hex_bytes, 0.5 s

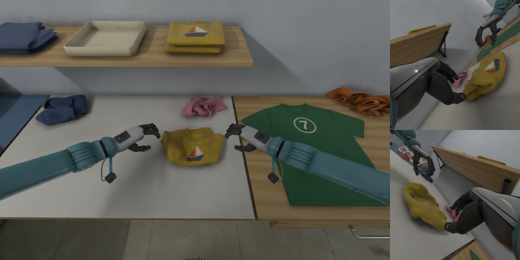R 137 519 387, -45 80 41, -59 -61 53, 38, tips 15 20 124, 21 73 125, 4 74 125. L -154 519 387, 45 80 41, -59 60 -53, 39, tips 15 -20 124, 21 -73 125, 4 -74 125. Base. Head 0 50. Camera 604, 0 76 65, 100 0 0

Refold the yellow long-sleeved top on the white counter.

6037E591685096A5FA99B80080080080080080080080080060780F91B7A79749FB979800800800800800800800800800800800800800800
